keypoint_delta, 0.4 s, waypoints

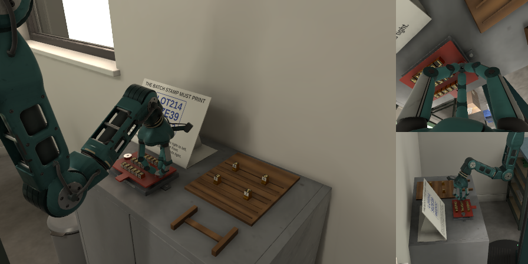R -116 470 733, 0 100 -1, -29 -1 -96, 13, tips 0 -15 153, 13 7 152, -13 8 153. Base. Camera 1426, 0 43 90, 100 0 0

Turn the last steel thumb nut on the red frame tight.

R500499499471500502532500503t500500500i500500500m500500501 B500500500
